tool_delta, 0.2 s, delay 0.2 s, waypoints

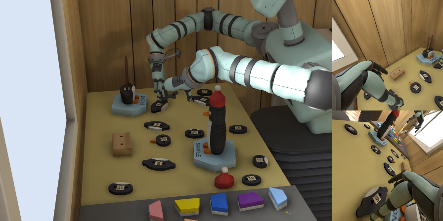R -41 749 1623, 3 100 0, -14 0 -99, 56, tips 13 -7 104, 13 86 105, 5 37 62. L 11 583 1228, 3 86 50, 100 0 -5, 47, tips 13 1 105, 13 -80 106, 5 -37 62. Base. Camera 805, -1 45 89, 100 2 0

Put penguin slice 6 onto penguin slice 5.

R500498502494521554500t500500500i500500501m500500499 L500500500500500500499t500499500i500501500m500500500 B500499500
